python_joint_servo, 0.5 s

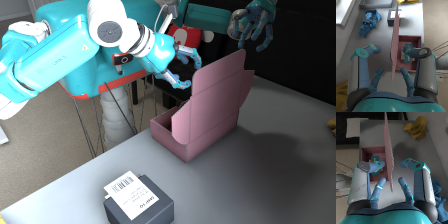R joints 82 45 -39 85 104 -75 105, 537 -62 302, 14 74 -66, 71 -54 -45, 47, tips 0 -30 123, 30 0 123, 0 30 123, -30 0 123. L joints 67 48 -13 90 -82 93 -77, 527 184 308, 20 -74 -65, -68 -58 45, 63, tips 0 38 123, 38 0 123, 0 -38 123, -38 0 123. Torso joints 361. Camera 926 -427 575, -63 50 -59, 64 77 -2
right.servo_j([1.434, 0.791, -0.680, 1.492, 1.823, -1.308, 1.833])
right.gripper.move(0.047)
right.move_thumb(0.000, -0.030, 0.123)
right.move_index(0.030, 0.000, 0.123)
right.move_middle(0.000, 0.030, 0.123)
right.move_ring(-0.030, 0.000, 0.123)
left.servo_j([1.170, 0.841, -0.228, 1.578, -1.425, 1.615, -1.343])
left.gripper.move(0.063)
left.move_thumb(0.000, 0.038, 0.123)
left.move_index(0.038, 0.000, 0.123)
left.move_middle(0.000, -0.038, 0.123)
left.move_ring(-0.038, 0.000, 0.123)
torso.move(0.361)

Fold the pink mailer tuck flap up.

right.servo_j([1.426, 0.740, -0.710, 1.481, 1.781, -1.267, 1.841])
right.gripper.move(0.031)
right.move_thumb(0.000, -0.021, 0.123)
right.move_index(0.022, 0.000, 0.123)
right.move_middle(0.000, 0.022, 0.123)
right.move_ring(-0.022, 0.000, 0.123)
left.servo_j([1.148, 0.803, -0.260, 1.599, -1.469, 1.563, -1.327])
left.gripper.move(0.045)
left.move_thumb(0.000, 0.029, 0.123)
left.move_index(0.028, 0.000, 0.123)
left.move_middle(0.000, -0.028, 0.123)
left.move_ring(-0.029, 0.000, 0.123)
